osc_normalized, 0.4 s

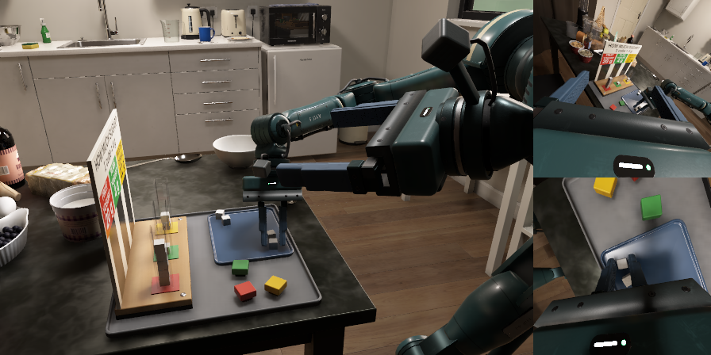R 497 -170 26, 4 42 -91, 100 -9 0, 23. L 481 116 316, 74 -63 -22, -60 -78 20, 110. Base. Camera 572 501 454, -9 -91 -40, -99 10 -2

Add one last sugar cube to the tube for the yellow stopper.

[0.000, 0.001, 0.011, 0.000, 0.000, 0.000, 0.76, 0.000, 0.000, 0.000, 0.000, 0.000, 0.000, -1.00, 0.000, 0.000, 0.000]
